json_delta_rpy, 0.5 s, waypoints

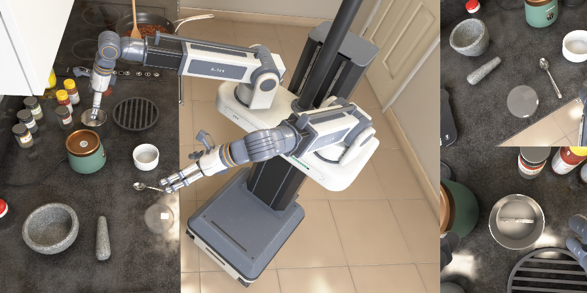R 503 -527 152, 25 -20 -95, -62 -78 0, 107, tips 0 -63 145, 12 62 147, -12 62 147. L 550 -75 272, 37 -62 -69, -93 -24 -29, 126, tips 0 75 145, 12 -74 147, -12 -74 147. Camera 935 250 1033, -54 -31 -78, -64 76 14

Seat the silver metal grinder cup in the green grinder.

{"right": {"position": {"x": 2.6, "y": -7.3, "z": -67.6}, "grip": 0.86, "thumb": {"thumb_x": 0.0, "thumb_y": -0.3, "thumb_z": -0.1}, "index": {"index_x": 0.0, "index_y": 0.4, "index_z": -0.1}, "middle": {"middle_x": 0.0, "middle_y": 0.4, "middle_z": -0.1}}, "left": {"position": {"x": -0.1, "y": 0.0, "z": 0.0}}}
